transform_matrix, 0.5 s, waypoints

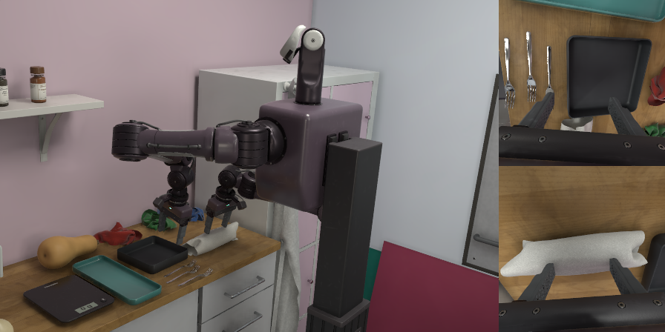R 453 -88 958, 26 0 -97, 0 100 0, 80. L 455 129 992, 21 -1 -98, 98 0 21, 79. Base. Camera -764 1255 1708, 60 -75 -27, -77 -64 6
right matrix: -0.966 0.001 0.260 0.453 0.000 1.000 -0.005 -0.088 -0.260 -0.005 -0.966 0.958; gripper: 0.080
left matrix: 0.001 0.978 0.209 0.455 1.000 0.000 -0.007 0.129 -0.007 0.209 -0.978 0.992; gripper: 0.079
base: 0.000 0.000 0.000

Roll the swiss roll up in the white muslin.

right matrix: -0.965 0.002 0.261 0.489 0.001 1.000 -0.005 -0.088 -0.261 -0.004 -0.965 0.954
